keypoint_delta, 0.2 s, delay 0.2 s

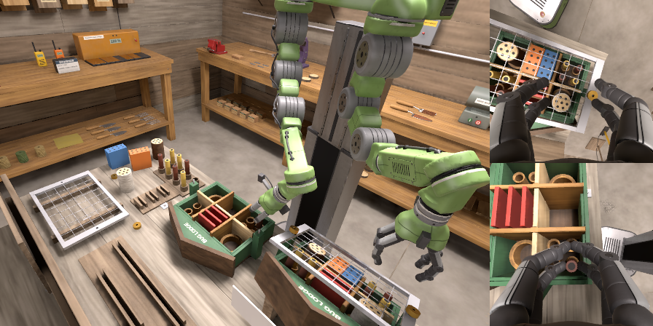R 91 670 668, -36 87 34, 69 0 73, 0, tips 18 -7 146, 18 6 146, -18 16 147, -18 -16 147. L 390 520 383, 0 100 0, 90 0 -44, 70, tips 19 43 147, 18 -43 147, -18 -43 147, -18 43 147. Base. Camera 1581, 4 57 82, 100 -7 0

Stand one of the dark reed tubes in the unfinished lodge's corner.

R500499501497501495503501502t500494500i500506500m500500499r500500499 L500500500t500500500i500500500m500500500r500500500 B500500500
